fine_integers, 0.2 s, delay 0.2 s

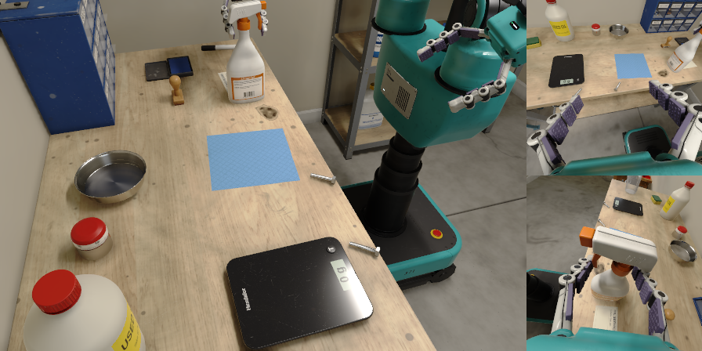R 557 -56 202, 2 82 -57, 100 -1 1, 71. L 326 386 264, 78 -19 -60, -7 -97 23, 116. Camera 776 891 615, -19 -70 -69, -96 27 0
55727,-5550,20167,-16519,-16369,-8723,7134,32606,38643,26422,26113,614,12690,11599

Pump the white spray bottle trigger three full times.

56033,-5571,19991,-16515,-16363,-8714,4023,32565,38645,26431,26106,611,12709,11600
